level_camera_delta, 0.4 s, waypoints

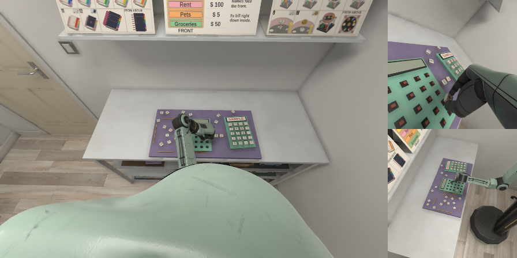R 77 822 450, 13 99 -10, 93 -9 35, 7, tips 20 38 149, 21 73 150, 8 53 76, -14 52 67. Base. Camera 1754, 0 85 53, 100 0 0

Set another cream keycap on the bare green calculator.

R508508496500535500493t501515496i502487496m500500501r500500500
